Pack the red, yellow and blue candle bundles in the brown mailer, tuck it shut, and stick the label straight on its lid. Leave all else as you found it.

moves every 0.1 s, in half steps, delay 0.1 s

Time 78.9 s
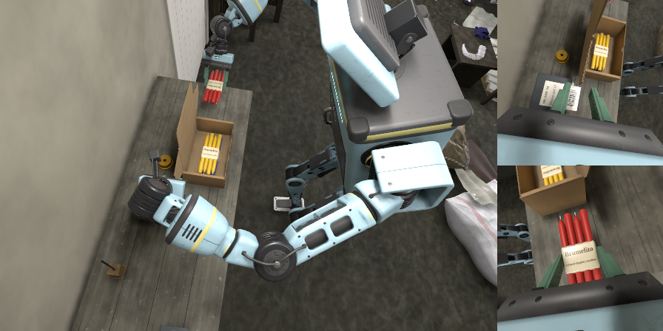C563 R498735453492584446401502516061e562657520 L466709340508582556599500486035e532682282

R569462455
R541468420
R509470401
R491476395e427476462
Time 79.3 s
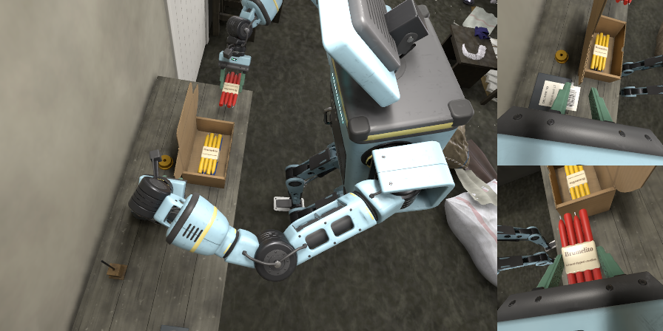C563 R508728438493584446401502517061e563655520 L466708340508582556599500486035e532681282

R479480396e413472447
R473482397e413474438
R471486398500498500500e418480433
R468486399e422482424
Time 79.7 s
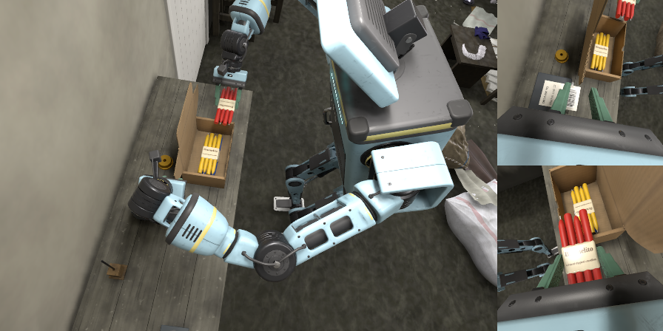C563 R502724416493584446401502516061e544650507 L466708340508582556599500486035e532681282

R466490399e424488415
R466496399500498500500e432490415
R466504401502498501500
R470514408503498503500
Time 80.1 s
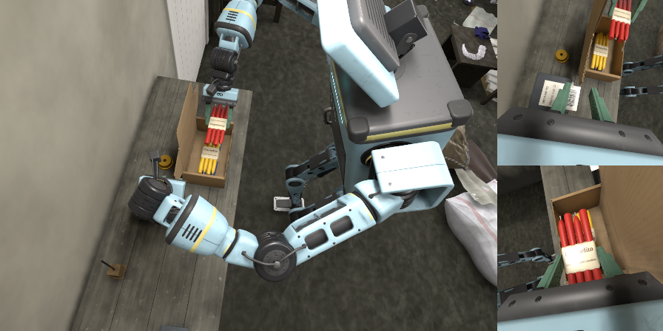C563 R495724393494585447401502515061e529647487 L466708340508582556599500486035e532681282

R481530437503498503500
R491534469500498502500
R496524491500498502500
hold
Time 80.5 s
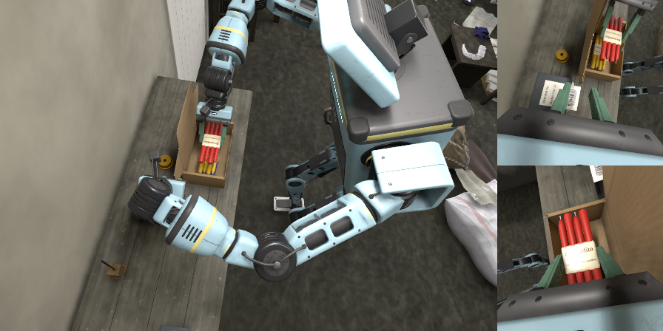C563 R492730384493585448401500513061e523651478 L466708340508582556599500486035e532681282

hold
hold
R499524502
R497546503
R494554501
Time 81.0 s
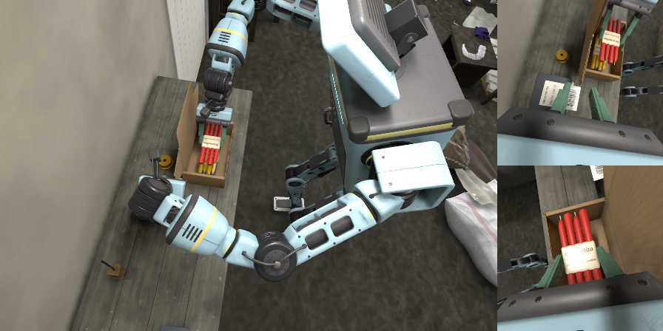C563 R492734384493585448401500513061e523654477 L466708340508582556599500486035e532681282

R492550502
R496542501
R500530500500500500516
R500516500
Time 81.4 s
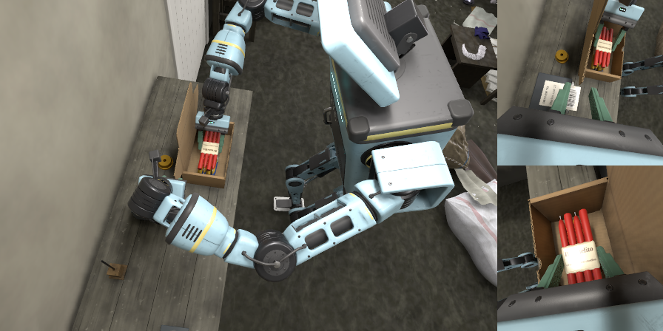C563 R491744384493585448401500513061e522660475 L466708340508582556599500486035e532681282

hold
hold
hold
hold
R500478500e500478500
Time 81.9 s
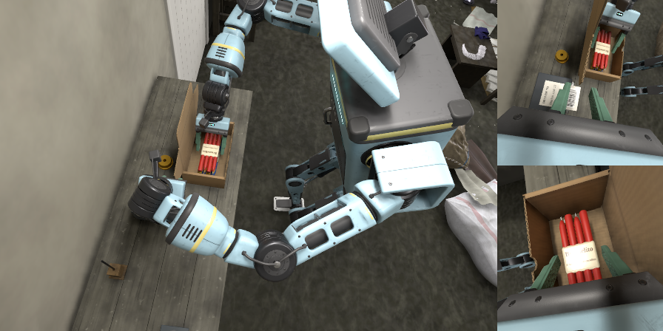C563 R491745384493585448401500513077e522661475 L466708340508582556599500486035e532681282

R500454500
R500438500496500501500
R505438503490498500460
R510444514480494501460
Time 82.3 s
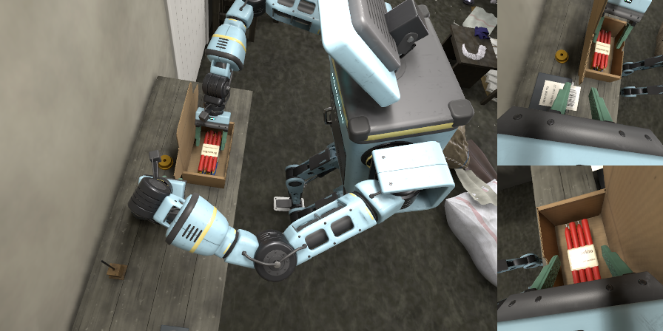C563 R491733384493583445401500512072e524654479 L466708340508582556599500486035e532681282

R522454530473490500463
R531454550474490502500
R534444566478490503500
R532440575484492502500
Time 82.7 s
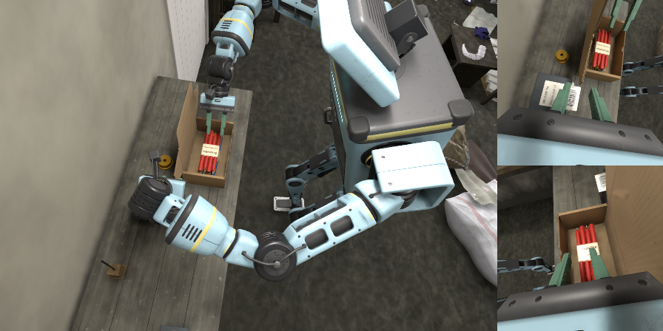C563 R497722395496572430400500505035e535659498 L466708340508582556599500486035e532681282

R526440576492494500500
R514438577
R505438579502498500500
R488440579510498498500e540470531
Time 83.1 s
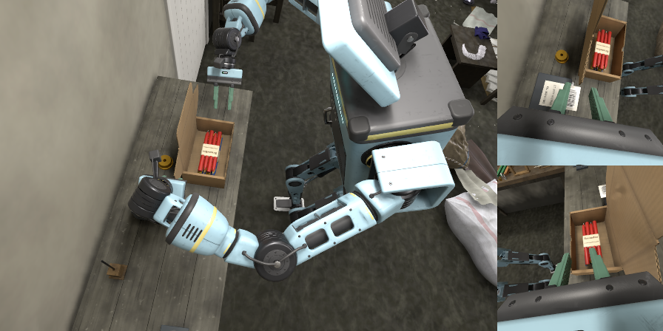C563 R501708412498569428400499502035e549657511 L466708340508582556599500486035e533681282

R471442575516500498500
R450454565524502498500
R437466556532506496500
R434482541536508496500
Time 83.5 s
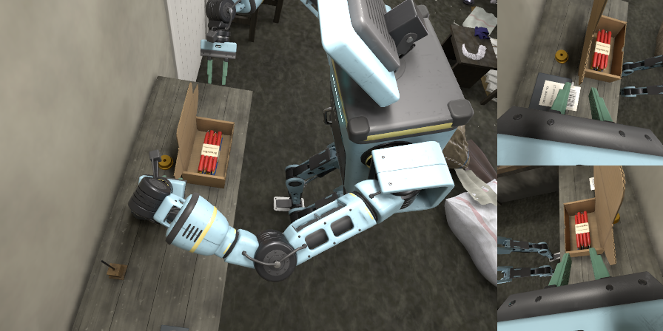C563 R492697426498580440400500504035e550649512 L466708340508582556599500486035e532681282

R436496526536508497500
R446510515536508497500
R457516510534510498500e457468451
R471516507531510499500e467472458
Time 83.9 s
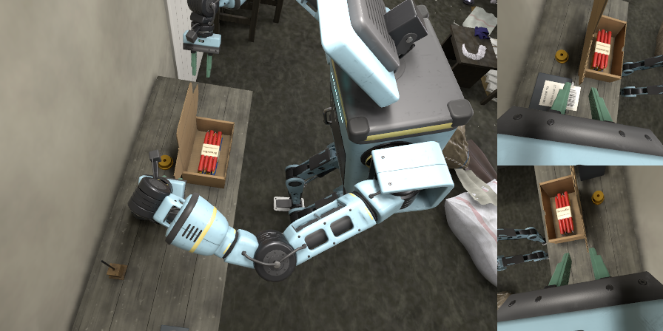C563 R480698431497593463401501510035e540643502 L466708340508582556599500486035e532681282

R484512504524508498500e478476468
R494510501514504499500
hold
hold
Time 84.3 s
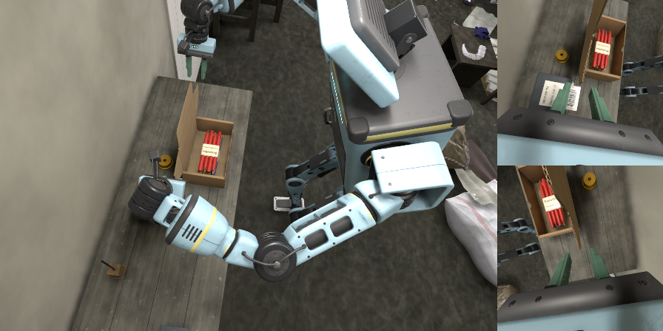C563 R478700431497597474401500514035e537640497 L466708340508582556599500486035e532681282

hold
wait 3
R501500498
hold
hold
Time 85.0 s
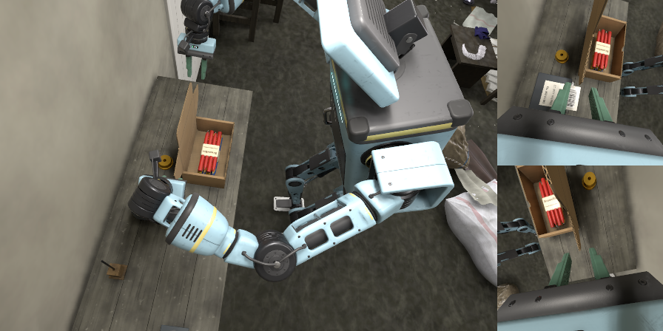C563 R478700431497597474401500514035e537640497 L466708340508582556599500486035e532681282

hold
R500518492 L504514509
R499536486500498502500 L508528517
R499546486 L507536521
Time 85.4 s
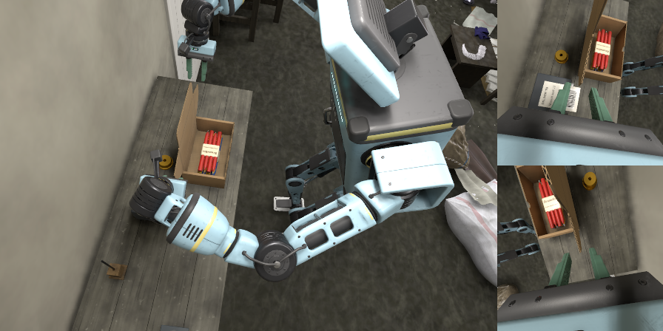C563 R478704429496597474401500513035e536641496 L467711342508582556599500486035e533683283

R499542486 L506532523
R499538488 L505530521
R500532492 L502526518
R499518496 L501516512
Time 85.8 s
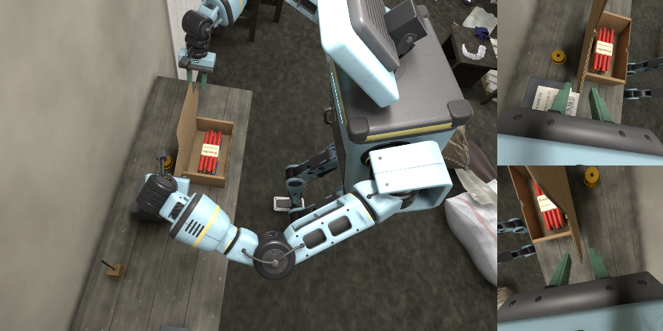C563 R478713427496597474401499513035e534645495 L468718346508582556599500486035e533687284

hold
R500500500
R500500500500500500497 L500500498500500500497
L500500498
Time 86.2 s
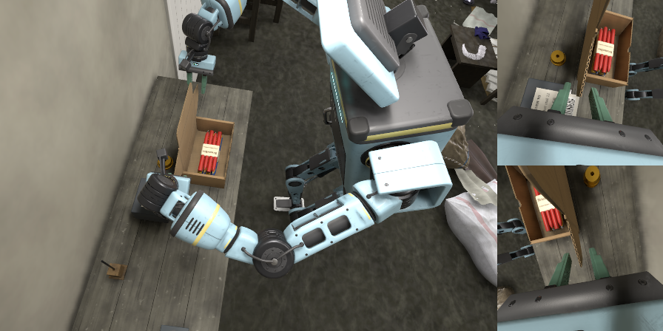C563 R478713427496597474401499513032e534645495 L468718347508582556599500486033e533687285

R500500500500500500497 L500500500500500500497
hold
R500500500500500500497 L500500500500500500497
hold
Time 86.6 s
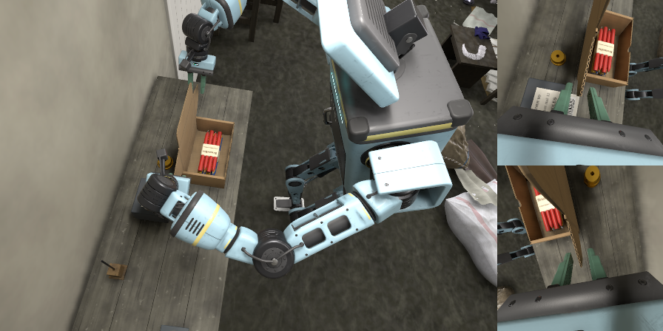C563 R478713427496597474401499513026e534645495 L468718347508582556599500486027e533687285

R500500500500500500497 L500500500500500500497
hold
R500500500500500500497 L500500500500500500497
hold
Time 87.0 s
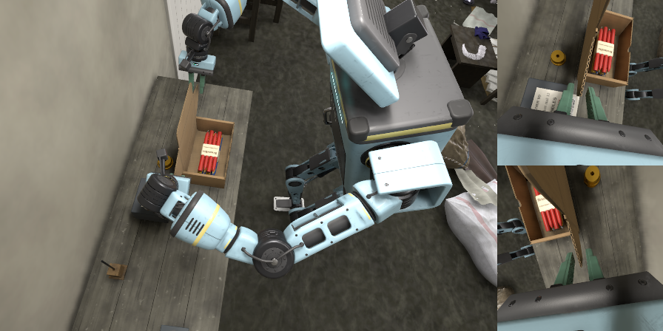C563 R478713427496597474401499513020e534645495 L468718347508582556599500486021e533687285

R500500500500500500497 L500500500500500500497
hold
R500500500500500500497 L500500500500500500497
hold
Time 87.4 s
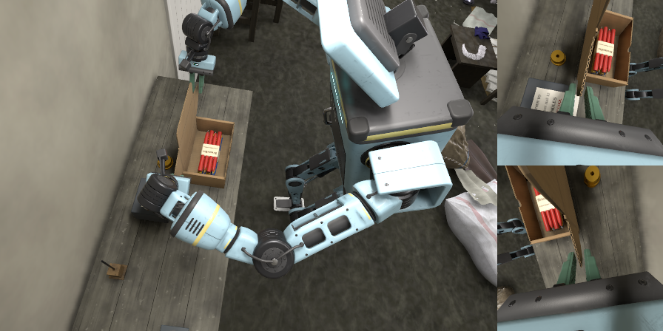C563 R478713427496597474401499513014e534645495 L468718347508582556599500486015e533687285

R500500500500500500497 L500500500500500500497
hold
R500500500500500500497 L500500500500500500497
hold
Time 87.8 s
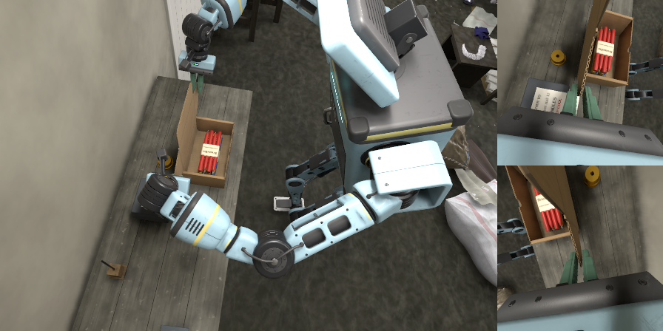C563 R478713427496597474401499513005e534645495 L468718347508582556599500486008e533687285

R500500500500500500497 L500500500500500500497
hold
hold
hold
L502500500500500500497
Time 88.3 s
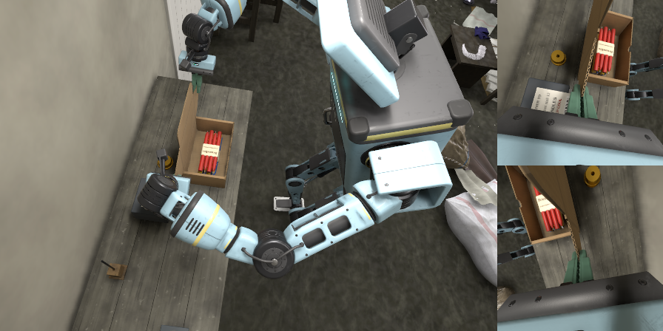C563 R478713427496597474401500513002e534645495 L468718347507582556599500487002e533687285

R498500500500500500506
hold
L500500500500500500506
hold
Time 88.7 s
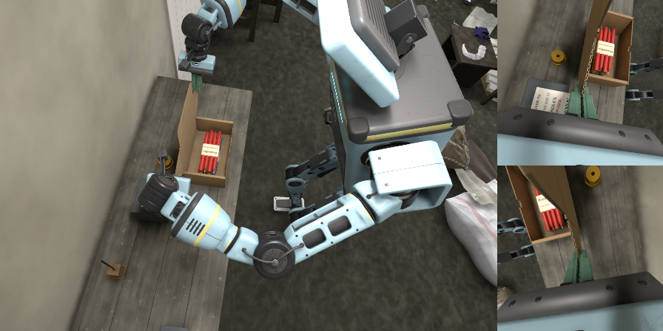C563 R478713427497597474401500513002e534645494 L468718347507582556599501487002e534687284

hold
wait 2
R500498500500504500500 L502500500500498500500
R502498500500508500500 L504500501500494500500
R506498501500512500500 L506500501500488500500
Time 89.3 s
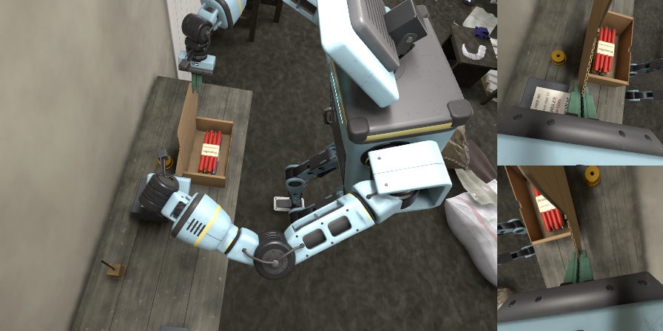C563 R478713426496597474401500515002e534645495 L469718347506582557599501489002e534688283

R508498498500518500500 L508500500500484500500
R512498497500524500500 L515500501502478500500
R515498494500530500500 L516500500502470500500
R517498494500534500500e507482504 L519500502500466500500e528508464
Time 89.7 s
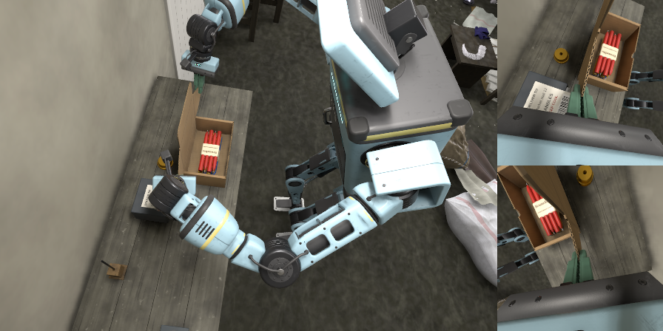C563 R480713426491597476405500532002e535644496 L471718347496582557600501507002e539691278

R517498492500536500500 L519500504500466500500
R516500490500536498500 L520500506500464500500
R516500490500536498500 L518502508500464500500
R516500488500536500500 L518500508500466500500
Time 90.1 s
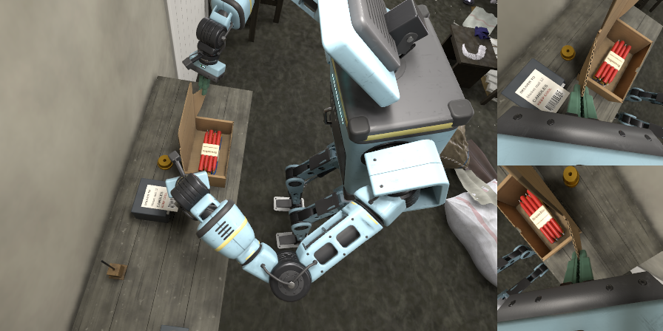C563 R484713424485597479418500557002e537641497 L475718348480582554594501534002e545693271

R515498486500536500500 L518500508500466500500
R515498484500536498500 L517500510502464500500
R513500485500536498500e491482481 L515500513500464500500
R513500485500536498500 L515500513500464500500
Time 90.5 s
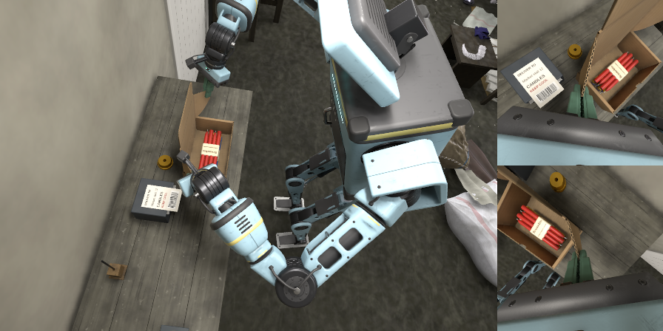C563 R487713421479596485440499580002e536638495 L479718350464582545579501561002e548695269

R512498483500536498500 L515500513500464500500
R510500483500536498500 L514502515500466500500
R508500482500536498500 L512502516500466500500
R508500482500536498500 L510500518500464500500
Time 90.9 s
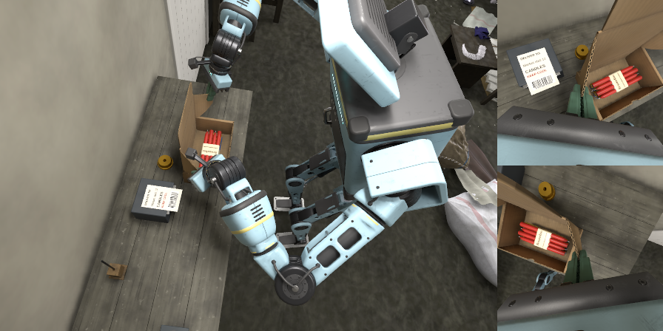C563 R489713418476596490461499592002e533635490 L482718352455582536562500578002e548698272

R506500482500536498500 L510500518500464500500
R506498480500536498500e484488469 L509498519500464502506
R504498481500536498500e486486466 L509500519500466502500e483510533
R504500481500534500500e486488468 L506500517500466502500
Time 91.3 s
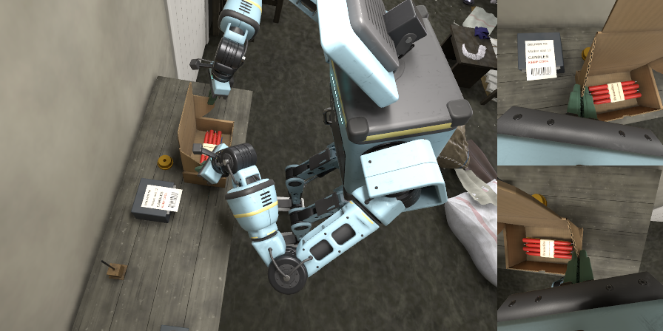C563 R490713415474597498488499599002e530633484 L484719356447582522538500592002e544701279

R504498481499534502500 L506500517501466504500
R508508484499530506500 L510508516502470508500
R511506485499524515500 L512510514501476514500
R516510488501518520500 L513512509503484520500
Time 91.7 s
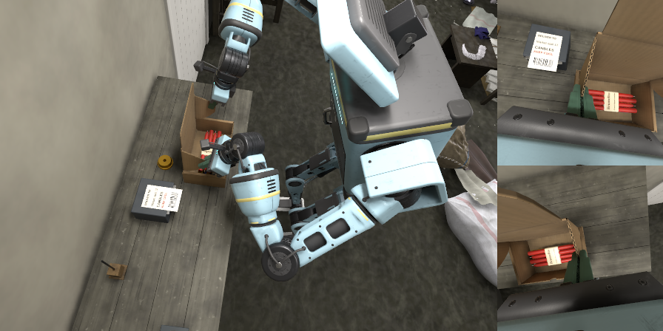C563 R491714411468595504511499599002e528632478 L486719359438578510516500599002e543705286

R518514490501512522500 L514516507504488524500
R519516491502506524500 L513518503504494526500
R519518495502502524500e491504478 L513518501504498526500
R519518495504500524500e489502470 L512518499502500526500
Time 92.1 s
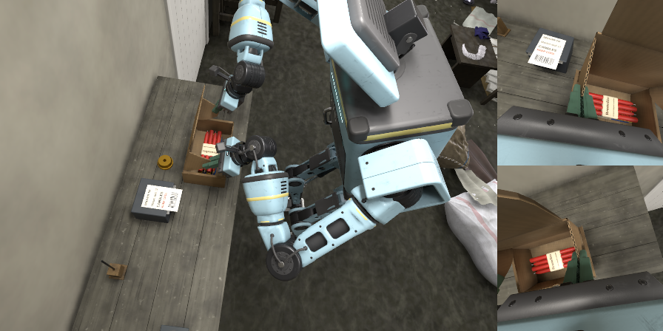C563 R495718410450586508518501598002e525632473 L489723360424564508509499600002e549711284

R519518495504498524500 L510518500502502524500
R518520496504498524500 L510520500502502524500
R516524496503498522500 L510522500502502524500
R514522499503498522500 L508520500502502524500
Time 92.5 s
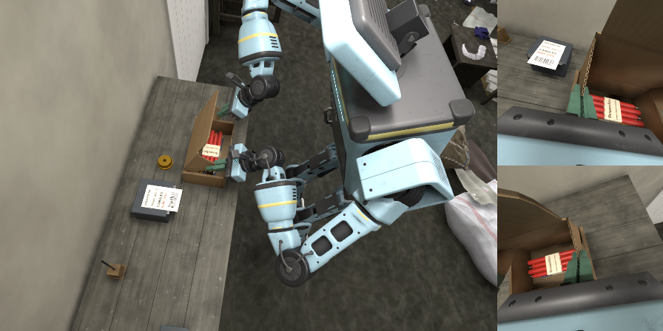C563 R498722409435575510517502598002e522636466 L491727359413548509510499600002e557714280

R514520499505500519500e485526462 L508518500503500522500e522516491
R510516498504500516500e486518468 L506514501502500516500
R506510499502498510500 L502510501500502510500
R504506499
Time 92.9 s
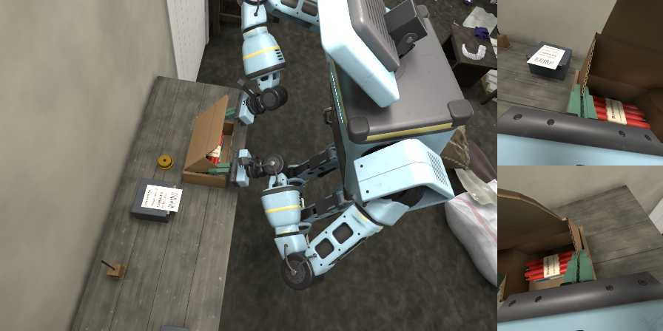C563 R500725409425565512517502599002e519641460 L492730359407536510510498599002e561717279

L500502502
hold
hold
R500502498500498500526
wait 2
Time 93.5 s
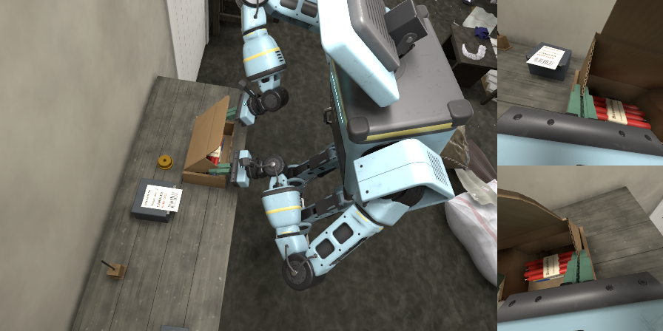C563 R500725409425565511517502599011e519641459 L492730359407535510510498599002e561717279

hold
R500500502
hold
R508492500
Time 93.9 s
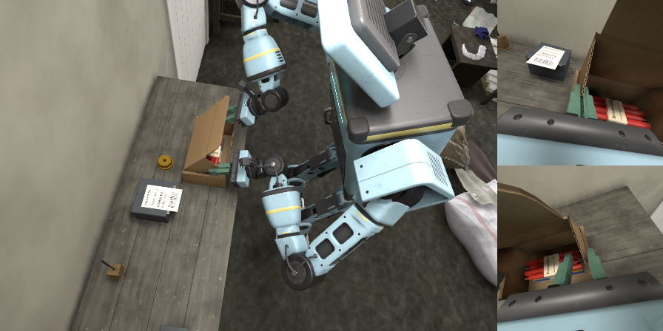C563 R500725409425565511516502599028e519641459 L492730359407536510510498599002e561717279

R524480498
R538464497505502497500
R548452495511502493500e505462478
R543436498521498485532e516442480
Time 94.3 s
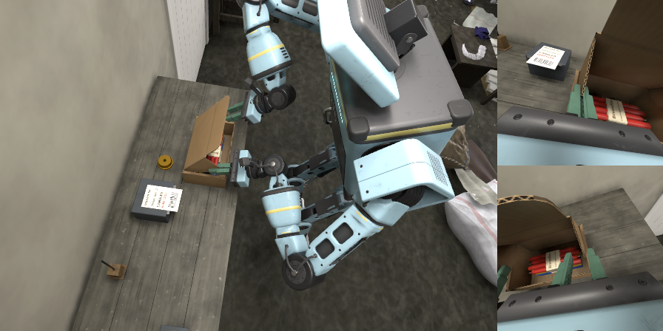C563 R508718408427566514517498599028e520636457 L492730359407536510510498599002e561717279

R532420503533492474500e527418500
R521412501534484463500
R512408497529474458500
R503418495521466458500
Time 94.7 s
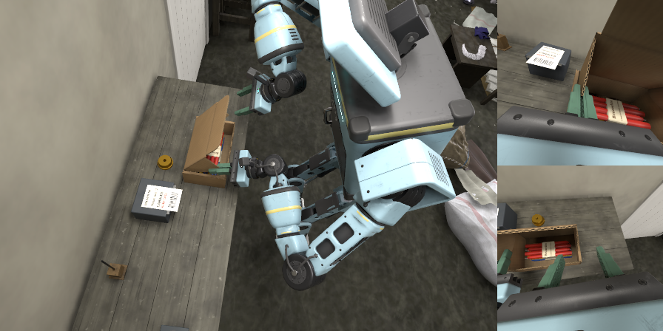C563 R513699408443578524501472596060e527620461 L492729359407536510510498599002e561717279

R496426491513460460500
R487438487508454463500
R477450483503450468500
R471462480500448473500
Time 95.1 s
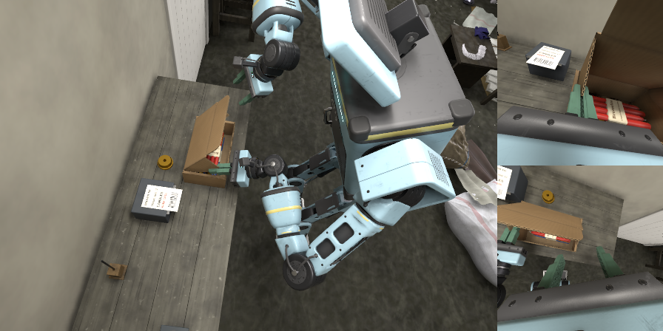C563 R511685405461591513462471588060e533617473 L492730359407536510510498599002e561717279

R464472478496446476500
R456482478491446480500
R447494478488444484500
R443506477487442487500
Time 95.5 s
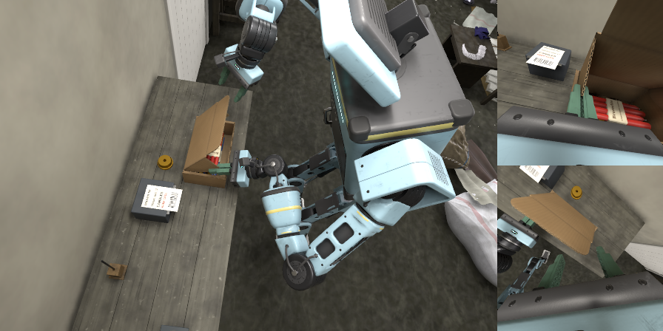C563 R502681400475597494426485565060e532624479 L492730359407536510510498599002e561717279

R441516475486444491500
R441526477482444494500
R446536480481444496500
R462538487483454498500
